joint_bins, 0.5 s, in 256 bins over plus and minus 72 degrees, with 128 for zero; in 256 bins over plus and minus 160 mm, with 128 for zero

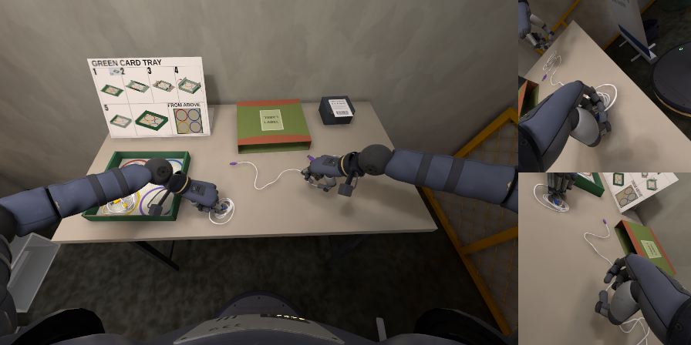R joints 69 57 -97 107 69 -33 4, 490 -180 878, 0 0 -100, 63 78 0, 6, tips 17 32 106, 18 62 108, 7 43 74, -10 40 66, -21 39 59. L joints 51 50 -83 94 99 -49 -67, 432 166 806, 0 1 -100, 8 100 1, 0, tips 18 -45 106, 19 -58 106, 7 -45 64, -10 -42 57, -22 -41 52. Torso joints 758. Base. Head 0 54. Camera 123 0 1460, 58 0 -81, 0 -100 0

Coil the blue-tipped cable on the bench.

128 128 128 128 128 128 128 17 128 128 128 128 128 128 128 128 128 128 128 128 128 128 128 144 95 119 88 135 66 43 0 128 128 128 128 128 128 128 128 128 128 128 128 128 128 128 129 128 128 128 128 128
